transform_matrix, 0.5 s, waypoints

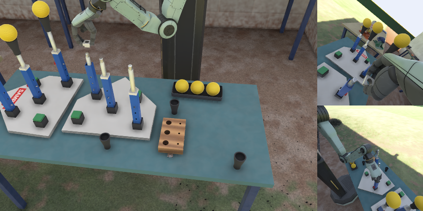R 148 -533 338, 1 -1 -100, -32 -95 0, 27, tips 19 32 148, 31 78 150, 7 78 149, -13 52 67. Base. Camera 1287 -387 991, -70 11 -71, 19 98 -3
matrix: 0.949 -0.315 0.012 0.148 -0.315 -0.949 -0.006 -0.533 0.013 0.001 -1.000 0.338; gripper: 0.027; thumb: 0.019 0.032 0.148; index: 0.031 0.078 0.150; middle: 0.007 0.078 0.149; ring: -0.013 0.052 0.067
base: 0.000 0.000 0.000

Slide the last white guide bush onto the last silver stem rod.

matrix: 0.948 -0.317 -0.015 0.185 -0.316 -0.949 0.006 -0.541 -0.016 -0.001 -1.000 0.333; gripper: 0.012; thumb: 0.025 0.079 0.127; index: 0.027 0.052 0.140; middle: 0.007 0.054 0.138
